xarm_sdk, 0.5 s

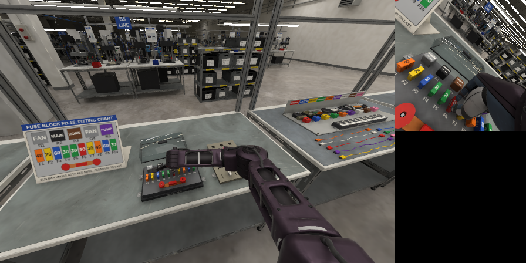R 579 -12 67, 1 0 -100, 100 1 1, 3, tips 12 27 105, 13 48 105, 5 37 63, -8 34 55, -18 33 50. Base. Head -14 35. Camera 134 -23 607, 79 -20 -58, -25 -97 0
arm.set_servo_cartesian([579.1, -11.6, 67.4, 179.3, -0.2, 90.3])
arm.set_gripper_position(29)
arm.move_thumb(12.1, 27.2, 104.7)
arm.move_index(13.4, 48.3, 104.8)
arm.move_middle(5.2, 36.7, 62.8)
arm.move_ring(-8.1, 33.9, 55.5)
arm.move_little(-18.2, 32.7, 50.0)
base.move(0.0, 0.0, 0.0)
head.move(-14.4, 35.5)

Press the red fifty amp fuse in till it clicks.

arm.set_servo_cartesian([579.5, -24.9, 79.9, 179.8, 0.0, 90.3])
arm.set_gripper_position(14)
arm.move_thumb(12.4, 29.3, 104.0)
arm.move_index(13.0, 49.5, 105.7)
arm.move_middle(5.2, 36.3, 62.6)
arm.move_ring(-8.2, 34.1, 55.7)
arm.move_little(-18.0, 32.7, 50.1)
base.move(0.1, 0.0, 0.0)
head.move(-14.5, 35.5)
